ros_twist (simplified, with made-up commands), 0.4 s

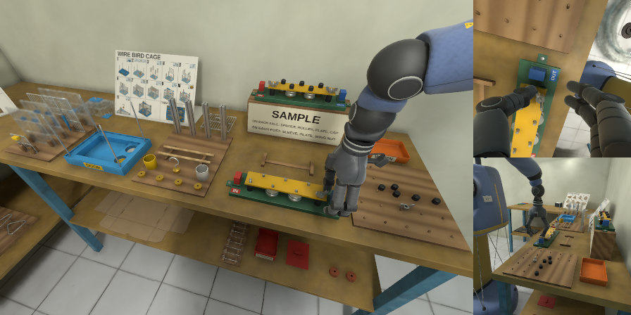R 569 -87 67, -1 1 -100, -96 -27 0, 53, tips 0 -40 178, 15 36 178, -15 35 178. Camera 135 25 545, 69 27 -67, 36 -93 0

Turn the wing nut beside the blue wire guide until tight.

twist: {linear: {x: -0.076, y: -0.001, z: 0.001}, angular: {x: 0.00, y: 0.00, z: 0.00}}
gripper: {position: 0.050}
thumb: {thumb_x: 0.000, thumb_y: 0.005, thumb_z: -0.003}
index: {index_x: 0.000, index_y: 0.000, index_z: 0.000}
middle: {middle_x: 0.000, middle_y: 0.000, middle_z: 0.000}
